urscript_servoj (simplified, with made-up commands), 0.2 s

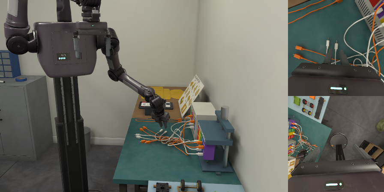R joints 161 -5 -136 92 -27 69 -162, 442 36 591, 0 0 -100, 0 -100 0, 110. L joints -40 18 30 99 -17 -74 119, 158 551 66, -22 40 -89, 88 48 0, 24. Torso joints 921. Base. Camera 1366 -211 706, -85 44 -29, 45 89 0
right: servoj([2.8162, -0.0880, -2.3807, 1.6011, -0.4675, 1.2078, -2.8312])
right: rq_move(0)
left: servoj([-0.6898, 0.3106, 0.5203, 1.7262, -0.2970, -1.2918, 2.0685])
left: rq_move(200)
set_torso([0.921])
set_base([0.000, 0.000, 0.0000])

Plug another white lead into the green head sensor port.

right: servoj([2.8168, -0.0892, -2.3808, 1.5982, -0.4676, 1.2105, -2.8315])
left: servoj([-0.6639, 0.2950, 0.5721, 1.6750, -0.3941, -1.2396, 2.0926])
